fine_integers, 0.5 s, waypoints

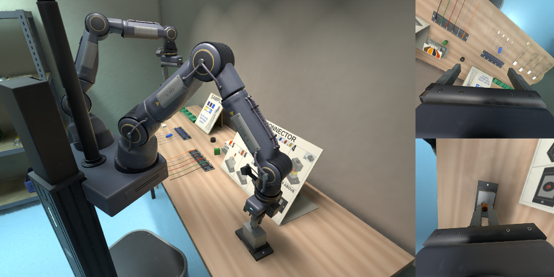R 116 -612 97, 4 20 -98, 97 -23 0, 12. L 510 62 368, 0 0 -100, 0 100 0, 110. Base. Camera -399 -830 669, 71 54 -46, 59 -81 -4
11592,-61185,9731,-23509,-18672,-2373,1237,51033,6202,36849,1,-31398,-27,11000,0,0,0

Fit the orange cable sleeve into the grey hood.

11646,-61033,9377,-24113,-19178,-1177,0,51033,6221,36847,1,-31411,-20,11000,3,-15,0
